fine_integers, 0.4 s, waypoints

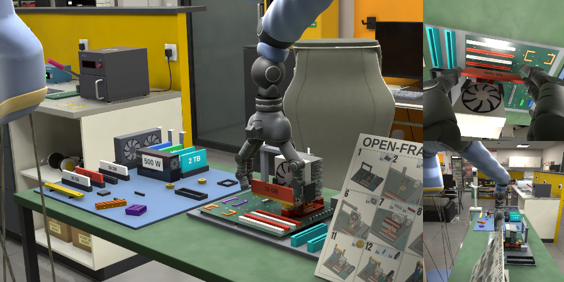R 456 -563 113, 0 0 -100, 37 93 0, 124, tips 0 -76 176, 15 66 179, -15 75 177. Base. Camera -962 -948 577, 91 34 -24, 34 -94 -4
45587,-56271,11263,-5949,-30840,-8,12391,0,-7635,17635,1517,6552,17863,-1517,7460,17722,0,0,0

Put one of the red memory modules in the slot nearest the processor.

45127,-57640,9597,-5967,-30853,77,10640,0,-6502,17738,1517,6111,17860,-1517,6266,17860,-2,-4,0
